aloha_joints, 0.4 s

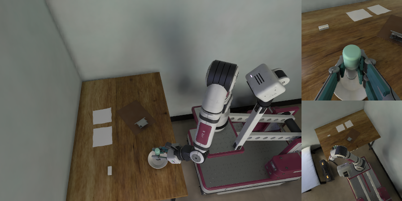R joints -50 24 6 136 -85 56 -24, 725 198 831, 73 -36 -58, -44 -90 0, 22. Torso joints 246. Camera 753 626 1778, -4 -64 -77, -99 13 -6
[-0.878, 0.416, 0.097, 2.380, -1.483, 0.984, -0.425, 0.18, 0.246]

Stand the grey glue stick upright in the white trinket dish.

[-0.903, 0.468, 0.067, 2.383, -1.521, 0.970, -0.359, 0.15, 0.247]
